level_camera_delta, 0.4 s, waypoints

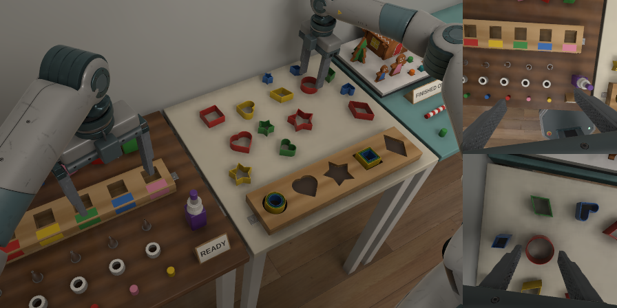R 263 819 978, 0 100 0, 51 0 -86, 69. L -200 612 417, 0 100 0, 76 0 65, 128. Base. Camera 865, 1 78 63, 100 -2 0

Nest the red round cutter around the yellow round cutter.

R502523501500500500500 L500500500
